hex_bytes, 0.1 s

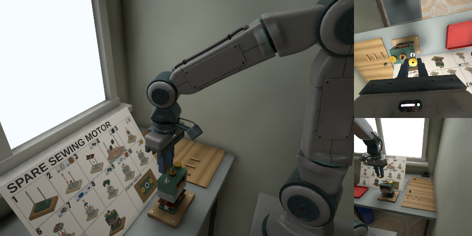R -25 431 509, 0 100 1, -53 1 -85, 22. Base. Camera 626, 1 48 87, 100 -1 0

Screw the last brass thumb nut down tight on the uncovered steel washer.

800800800800800800FFF800800800
